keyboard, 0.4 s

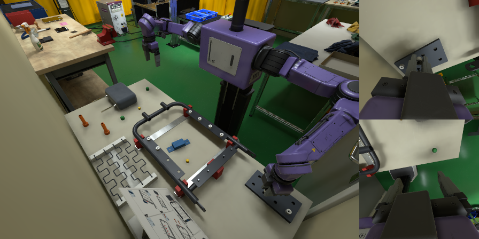R -174 497 965, 0 100 0, -66 0 75, 94. L 321 657 244, 0 100 0, -1 0 100, 17. Base. Camera 750, -1 73 69, 100 2 0

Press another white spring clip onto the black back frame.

L> a94 r28 w35 q6 x17
